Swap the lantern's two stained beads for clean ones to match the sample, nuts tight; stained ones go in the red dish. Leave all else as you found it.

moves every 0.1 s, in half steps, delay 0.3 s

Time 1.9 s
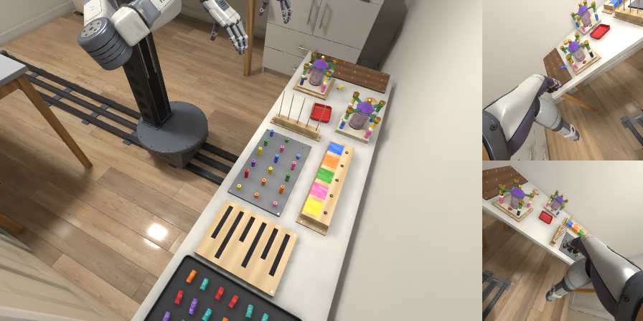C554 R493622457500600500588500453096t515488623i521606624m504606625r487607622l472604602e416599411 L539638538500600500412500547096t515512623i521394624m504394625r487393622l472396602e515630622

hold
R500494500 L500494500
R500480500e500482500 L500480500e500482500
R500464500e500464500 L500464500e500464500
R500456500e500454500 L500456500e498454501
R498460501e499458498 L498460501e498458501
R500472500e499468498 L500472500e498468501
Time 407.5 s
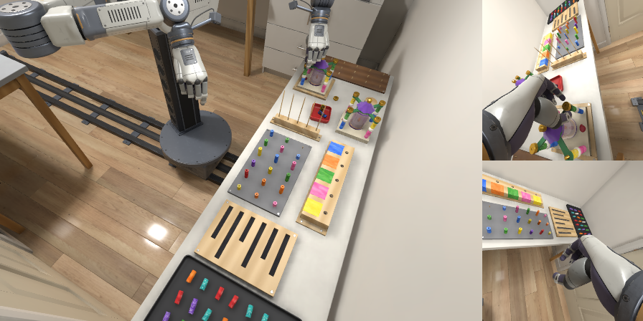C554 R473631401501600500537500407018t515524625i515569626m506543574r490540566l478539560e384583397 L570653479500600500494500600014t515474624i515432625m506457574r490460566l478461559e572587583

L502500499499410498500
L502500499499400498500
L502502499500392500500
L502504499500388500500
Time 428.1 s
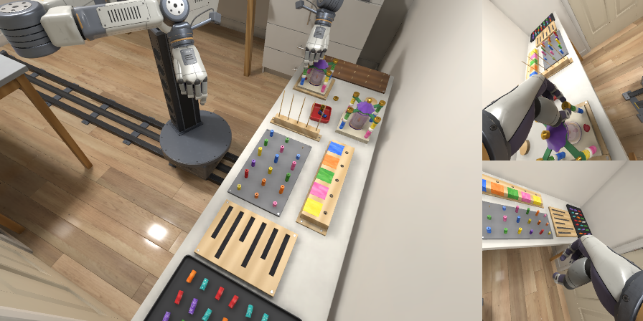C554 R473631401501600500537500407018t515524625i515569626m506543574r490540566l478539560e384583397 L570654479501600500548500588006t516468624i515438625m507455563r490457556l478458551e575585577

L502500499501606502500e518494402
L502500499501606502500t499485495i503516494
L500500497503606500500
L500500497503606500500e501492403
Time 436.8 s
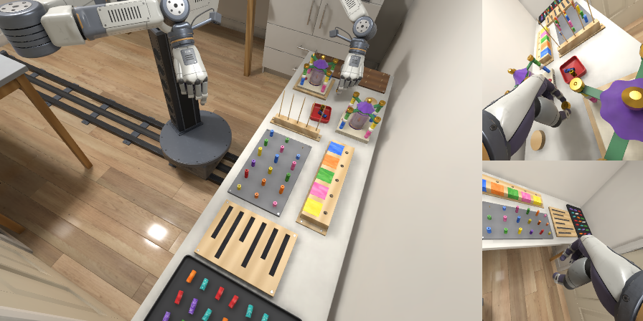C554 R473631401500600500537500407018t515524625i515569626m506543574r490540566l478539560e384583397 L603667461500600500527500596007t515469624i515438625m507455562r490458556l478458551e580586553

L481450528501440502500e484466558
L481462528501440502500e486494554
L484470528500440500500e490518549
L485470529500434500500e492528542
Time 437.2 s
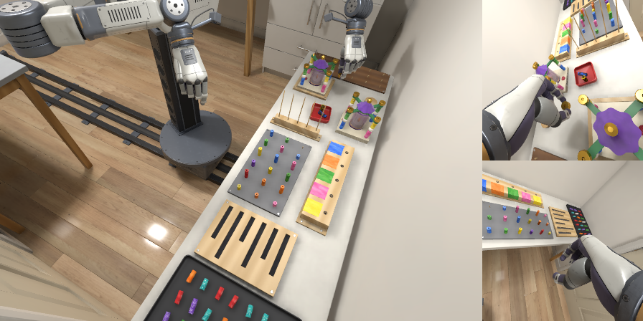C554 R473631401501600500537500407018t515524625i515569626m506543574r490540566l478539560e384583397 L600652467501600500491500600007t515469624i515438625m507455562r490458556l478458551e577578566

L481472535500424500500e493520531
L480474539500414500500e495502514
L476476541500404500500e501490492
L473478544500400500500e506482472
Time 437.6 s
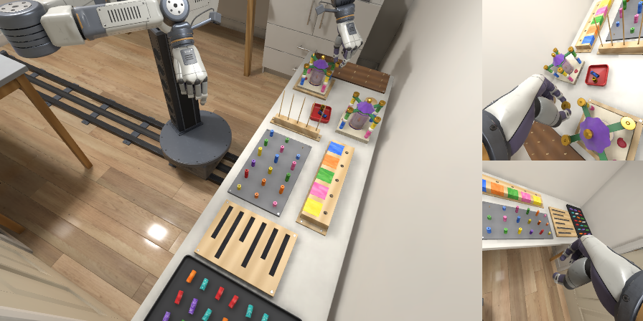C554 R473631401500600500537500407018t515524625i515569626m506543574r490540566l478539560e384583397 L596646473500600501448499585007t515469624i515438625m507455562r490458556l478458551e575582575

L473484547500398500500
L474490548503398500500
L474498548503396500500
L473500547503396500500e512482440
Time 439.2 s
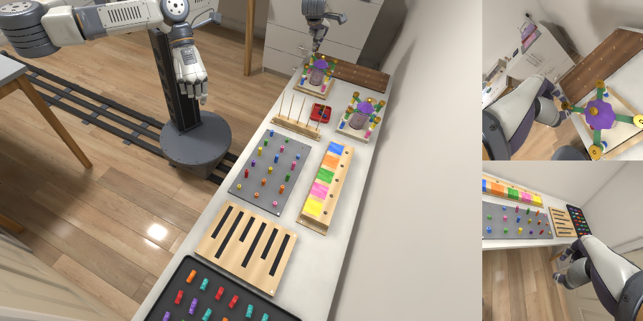C554 R473631401500600500537500407018t515524625i515569626m506543574r490540566l478539560e384583397 L581648499500600500440500420007t515469624i515438625m507455562r490458556l478458551e579579556

L498516501
L498516501
L498514501
L500512500
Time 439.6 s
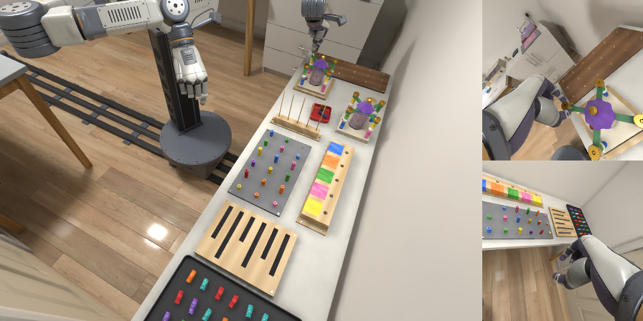C554 R473631401500600500537500407018t515524625i515569626m506543574r490540566l478539560e384583397 L581650499500600500440500420007t515469624i515438625m507455562r490458556l478458551e579579555

L500508500
hold
hold
hold
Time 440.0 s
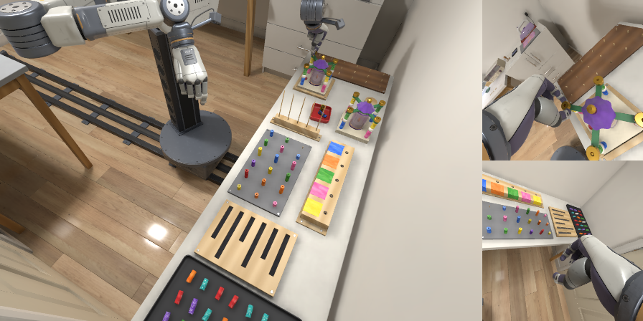C554 R473631401500600500537500407018t515524625i515569626m506543574r490540566l478539560e384583397 L581653499500600500440500420007t515469624i515438625m507455562r490458556l478458551e579580555

L500502500
L500506500
L500508500
L500506500
L500504500
L500504500499504498500
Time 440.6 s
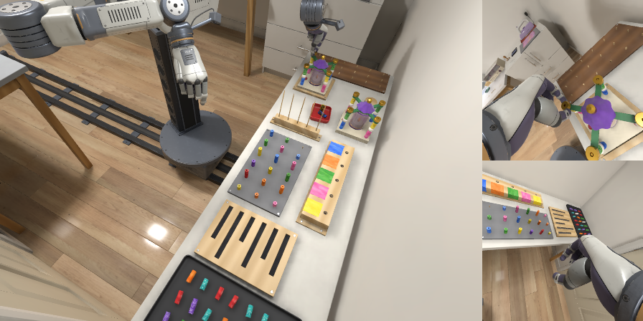C554 R473631401500600500537500407018t515524625i515569626m506543574r490540566l478539560e384583397 L580654499500600500440500420007t515469624i515438625m507455562r490458556l478458551e579581555

L500504500500524500500
L500502500500548500500
L502502499500576500500e494500551
L503504500498596501500
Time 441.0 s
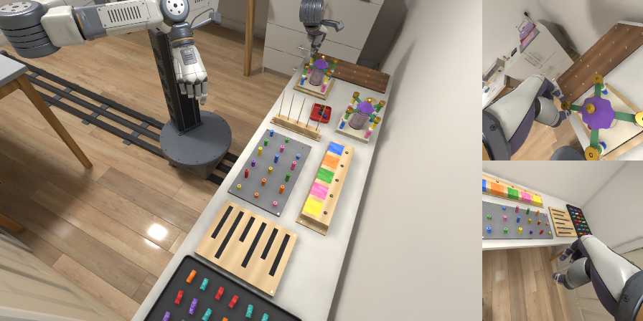C554 R473631401501600500537500407018t515524625i515569626m506543574r490540566l478539560e384583397 L580654499500600500435500424007t515468624i515438625m507455562r490458556l478458551e579581556

L503504500498604501500
L500502500500608500500
L502502499500608500500
L502504499499608498500
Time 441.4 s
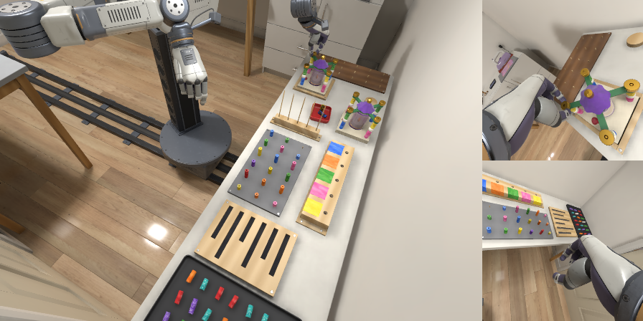C554 R473631401501600500537500407018t515524625i515569626m506543574r490540566l478539560e384583397 L581654499500600500406500467007t515469624i515439625m507455562r490458556l478458551e576583570

L502502499499604498500
L502502499499600498500
L502502499497592500500
L502502499498586501500e472506539
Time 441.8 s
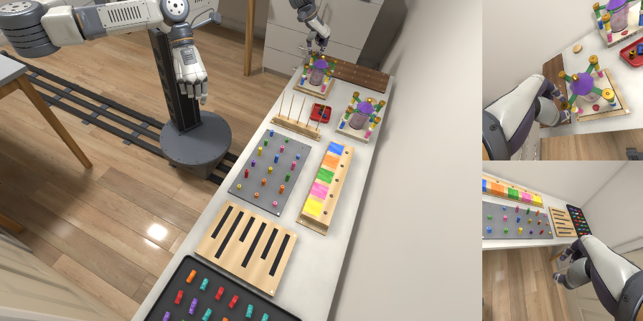C554 R473631401501600500537500407018t515524625i515569626m506543574r490540566l478539560e384583397 L581654499500600501409500541007t515469624i515439625m507455562r490458556l478458551e567591593

L502502499498580501500
L502502499497578500500
L502502499497576500500
L503502498499578498500
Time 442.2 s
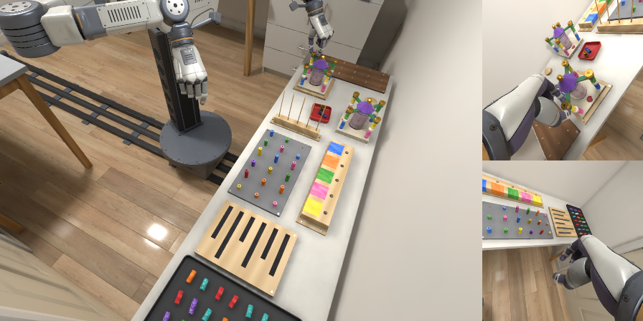C554 R473631401501600500537500407018t515524625i515569626m506543574r490540566l478539560e384583397 L581654499500600501452499588007t515469624i515439625m507455562r490458556l478458551e560593602

L502502496500580500500
L500502497500584500500
L500502497500594500500
L500502497500602500500
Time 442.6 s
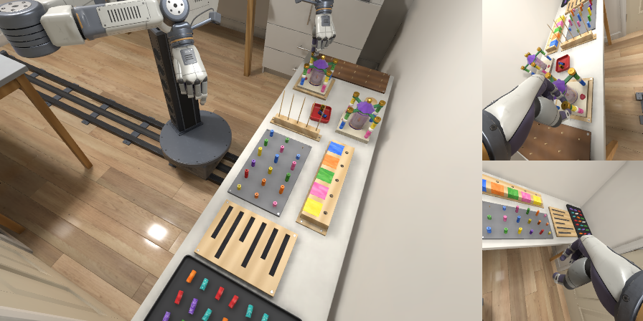C554 R473631401501600500537500407018t515524625i515569626m506543574r490540566l478539560e384583397 L581654499501600500505499600007t516469624i515439625m507455562r490458556l478458551e562592599

L500502497500606503500
L500502497500606503500
L500502497500606500500e537486405
L499502498500608500500
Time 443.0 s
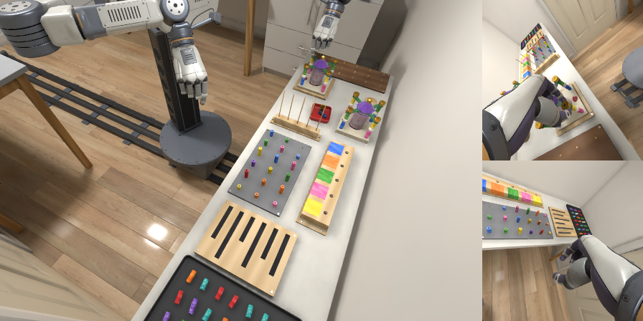C554 R473631401501600500537500407018t515524625i515569626m506543574r490540566l478539560e384583397 L581654499501600500567499575007t517469624i515439625m507455562r490458556l478458551e571589585

L499502498502610499500
L499502498502608499500e520488408
L500502500502608499500e513478419
L500500500501606502500
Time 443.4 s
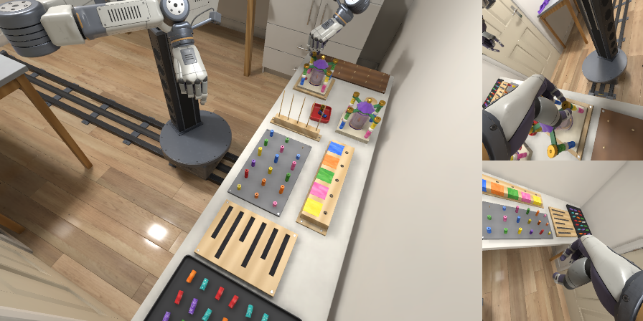C554 R473631401500600500537500407018t515524625i515569626m506543574r490540566l478539560e384583397 L580654499500600499600500509007t517469624i515439625m507455562r490458556l478458551e578587567

L500502500503594500500
L502502499502576499500e502488463
L502500499500546500500t499485495i503516495
hold
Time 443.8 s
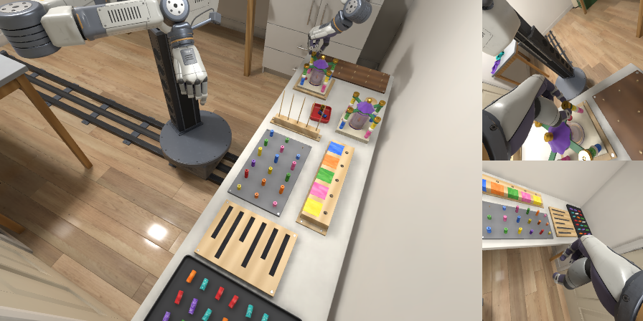C554 R473631401501600500537500407018t515524625i515569626m506543574r490540566l478539560e384583397 L580654499500600500578500438007t517469624i515439625m507455562r490458556l478458551e580584554

hold
L499502498500496500500t499487496i502514495
L499502498500486500500t500495498i501506498
L502500499500468500500t501501500i500499500
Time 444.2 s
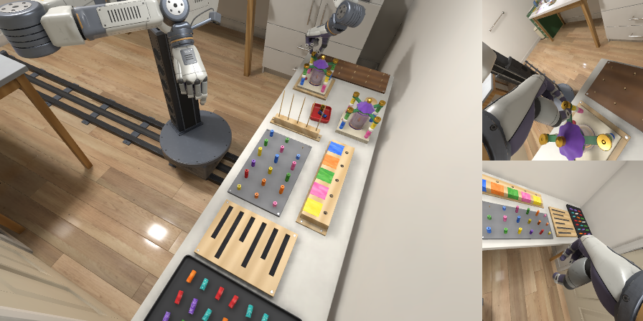C554 R473631401501600500537500407018t515524625i515569626m506543574r490540566l478539560e384583397 L580654499500600500559500419006t516468624i516438626m507455562r490458556l478458551e580583551

L502498499500448500500t500503500i499497500
L502498499500422500500t500504500i499496500
L501496502500400500500e494508558
L501496502500390500500
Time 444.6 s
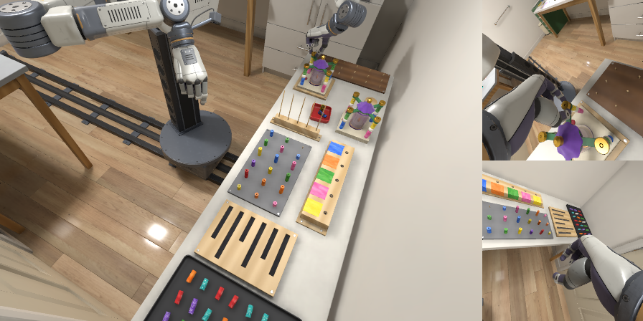C554 R473631401501600500537500407018t515524625i515569626m506543574r490540566l478539560e384583397 L580654499500600500571500429009t516469624i516436626m507455562r490458556l478458551e580584554

L501496502500386500500i500499500m500501505r500502503l500501501
L500496503498386501500t500501501i500499500m500501506r500502506l501503503e474508597
L500496503497386500500m500500506r500502506l501503505
L500498500499386498500m500500503r500500503l501501505
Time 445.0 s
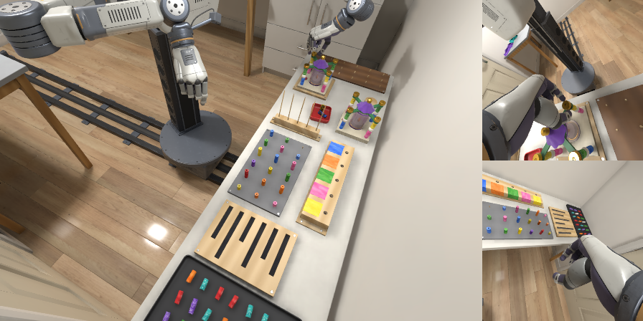C554 R473631401501600500537500407018t515524625i515569626m506543574r490540566l478539560e384583397 L581654499500600501600500494014t516473624i515433625m507455562r490458556l478458551e577586568

L500500500499388498500m500500502r500500502l500500504
L498500501497392500500m500500502r500500502
L497498500497398500500l500500502
L497498500498406501500m499500502r500500502
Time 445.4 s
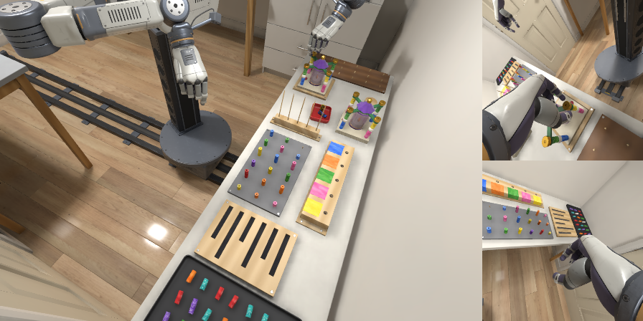C554 R473631401501600500537500407018t515524625i515569626m506543574r490540566l478539560e384583397 L581653499500600501572499569015t516474625i515432625m507456569r490460562l479461557e570589588

L499498498500416500500m499500502r500500502
L500502500500420500500m500500502
L499500498500422500500m500500502
L497500500500422500500m500500502e492506506
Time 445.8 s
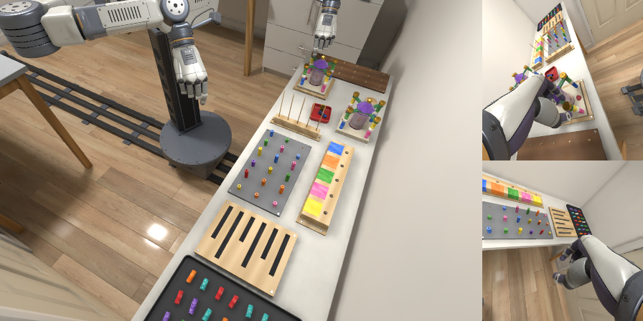C554 R473631401501600500537500407018t515524625i515569626m506543574r490540566l478539560e384583397 L581653499500600501510500600015t516474625i515432625m506456571r490460565l478461559e561592600

L500500500499420498500
L502500499499416498500m500500501
L502500499500410500500m500500501
L502500499500404500500
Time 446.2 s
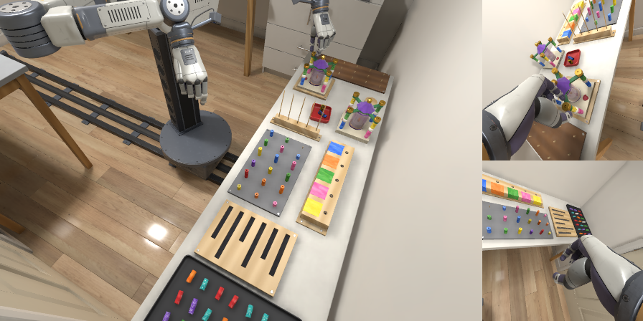C554 R473631401500600500537500407018t515524625i515569626m506543574r490540566l478539560e384583397 L580653499500600501456499590015t516474625i515432626m506456573r490460566l478461559e560593602

L502502499500394500500e557478407
Re501496502 L502504499500388500500e561470384
L502504499502386499500
L503502500503384500500
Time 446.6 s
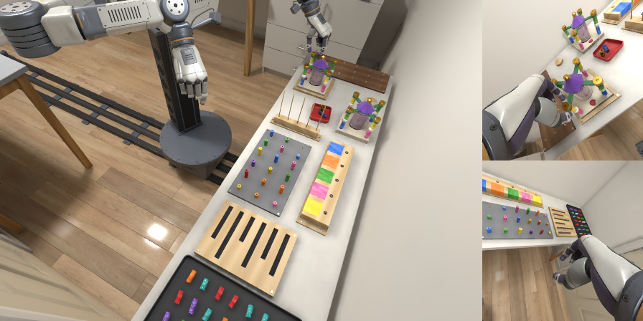C554 R473631401500600500537500407018t515524625i515569626m506543574r490540566l478539560e384583397 L580653499499600499406500534015t516474625i515432626m506456574r490460566l478461559e569590590

L500502500504384502500
L500502500503394500500e520492406
L500504500503414500500
L500502500501442502500
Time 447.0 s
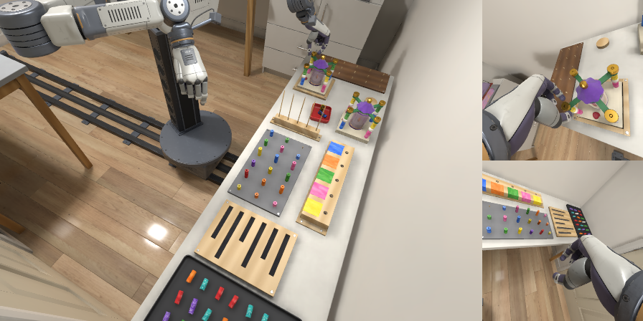C554 R473631401500600500537500407018t515524625i515569626m506543574r490540566l478539560e384583397 L581654499500600499407500464015t516474625i515432626m506456574r490460566l478461559e578586566

L498502501501470502500
hold
hold
Lt499494500i500505500
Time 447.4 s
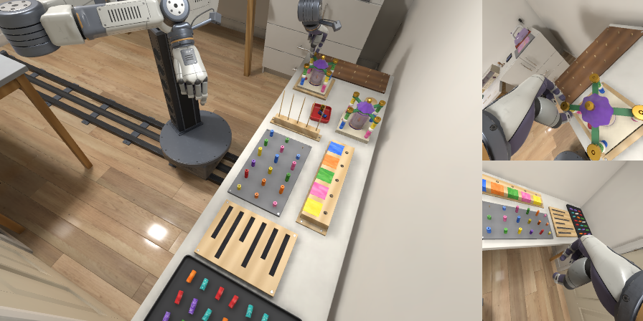C554 R473631401500600500537500407018t515524625i515569626m506543574r490540566l478539560e384583397 L581654499501600499439500421015t516474625i515432626m506456574r490460566l478461559e579586556

hold
Lt499494500i500506500
Lt500498499i500502499
Lt501492497i501508497m500500498r500500499l501500499
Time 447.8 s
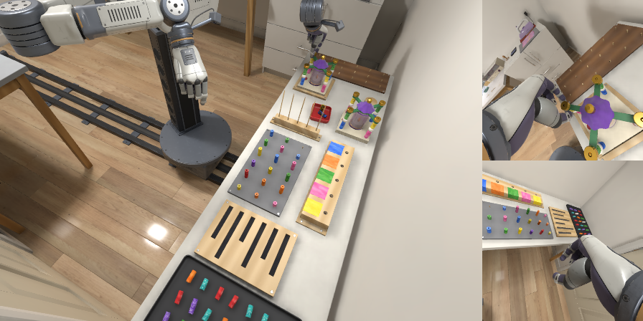C554 R473631401500600500537500407018t515524625i515569626m506543574r490540566l478539560e384583397 L581654499500600500440500420011t515471625i515434626m506456574r490460566l478461559e579586556

Lt501487496i502513496m500500497r500500497l501500497
L500500500500504500500t501485495i502514495
L500498500500522500500i502514496m500500497r500500497
L500498500500544500500t501485495m500500497r500500497l500500498
L500500500500572500500m500500497l500500498
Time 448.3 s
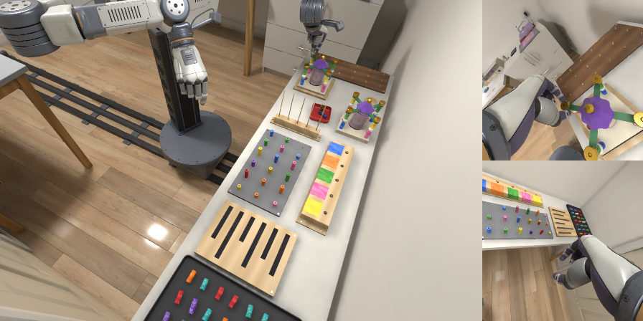C554 R473631401500600500537500407018t515524625i515569626m506543574r490540566l478539560e384583397 L581654499500600500440500420006t515468624i515438625m506456572r490460564l479460557e579586556

L500500500500592500500t501485495i502515495m500500497r500500497l500499498
L500500500500602500500t502484495i503515495m500500497r500500497l500499498e479502590
L500500500500606500500m500500497l500499498
L500500500500606500500t501484495m500500497r500499498l500499498
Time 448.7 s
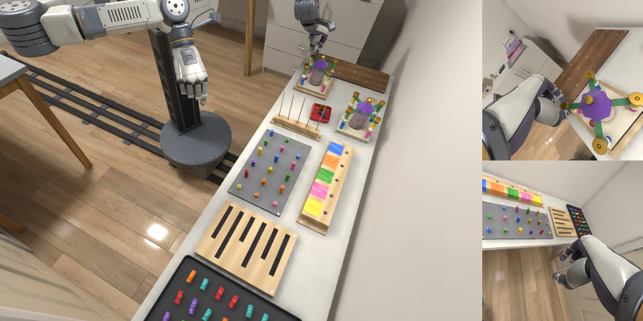C554 R473631401501600500537500407018t515524625i515569626m506543574r490540566l478539560e384583397 L581654499500600500414500449006t515468624i515438625m506456569r490460561l479460555e578587565

L500500500498606501500
L500500500497602500500m500499498l500499498
L500500500499598498500m500499498r499499499
L500500500500590500500
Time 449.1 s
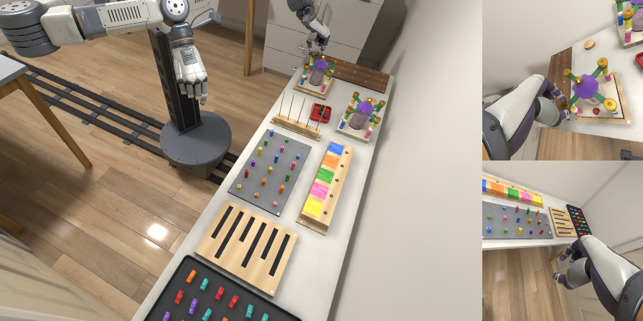C554 R473631401501600500537500407018t515524625i515569626m506543574r490540566l478539560e384583397 L581654499500600501403499522006t515468624i516438625m506456565r491460558l478459552e570590588

L502500499498584501500
L502500499498580501500r500498499
L502498499499578498500
L502498499499576498500
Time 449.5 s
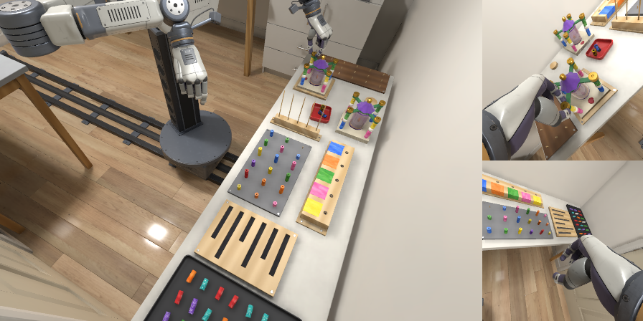C554 R473631401501600500537500407018t515524625i515569626m506543574r490540566l478539560e384583397 L580654499500600501439499579006t515468624i516438625m507455563r490459557l478458551e561592601

L502500499500578500500
L502500499500582500500
L502500499500584500500
L502500499500592500500
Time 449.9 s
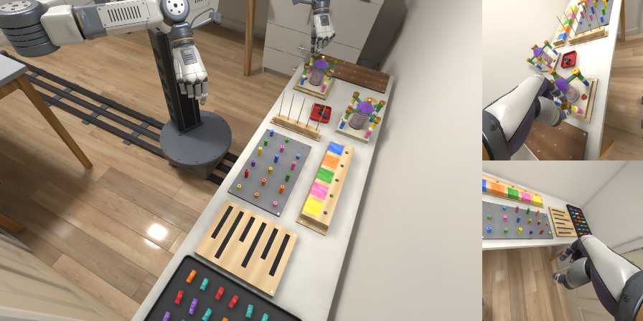C554 R473631401501600500537500407018t515524625i515569626m506543574r490540566l478539560e384583397 L581654499501600500489500599007t516468624i517438625m507455563r490457556l478458550e561592601

L500500497501600502500e546484429
Re500506500 L500500497501606502500e548478415
L499500498503608500500
L500500497502608499500e539480401
